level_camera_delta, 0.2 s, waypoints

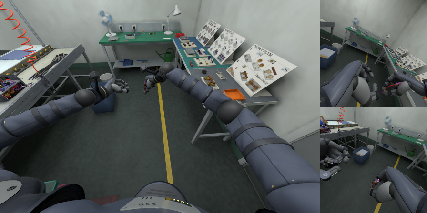R -90 432 504, -39 90 -18, -33 4 94, 0, tips 15 39 124, 17 55 125, 7 45 63, -10 43 56, -22 42 51. L -174 374 476, 83 44 35, 39 0 -92, 8, tips 18 -30 107, 18 -63 108, 6 -44 74, -9 -40 66, -21 -39 60. Base. Head 6 49. Camera 744, 0 75 66, 100 0 0

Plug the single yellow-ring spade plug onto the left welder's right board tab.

R500500499t501510497i501491497m500500500r500500500l501499501 L500500499500500500501t500500500i500500500m500500500r500501500l500500500 B505500504
